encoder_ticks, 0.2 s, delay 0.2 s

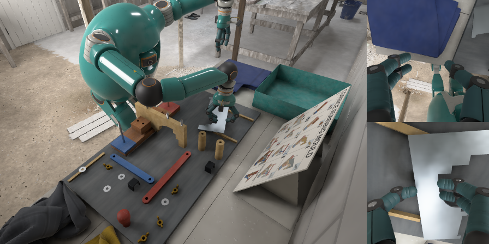R joints 101 46 -67 83 -99 92 45, 573 -111 22, 1 -4 -100, -97 -23 0, 33, tips 0 -26 130, 12 23 131, -12 27 131. L joints 112 80 -59 119 -70 100 -23, 428 216 204, 0 -1 -100, 0 -100 1, 60, tips 0 39 145, 12 -38 147, -12 -38 147. Torso joints 380. Base. Camera 785 -827 686, -36 65 -67, 88 47 -2
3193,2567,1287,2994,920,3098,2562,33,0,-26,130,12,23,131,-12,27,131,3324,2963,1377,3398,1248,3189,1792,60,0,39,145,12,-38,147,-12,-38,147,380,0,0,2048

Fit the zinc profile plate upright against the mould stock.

3196,2567,1288,2994,922,3101,2563,19,0,-15,124,12,15,127,-12,17,127,3324,2964,1377,3398,1248,3189,1792,60,0,39,145,12,-38,147,-12,-38,147,380,0,0,2048
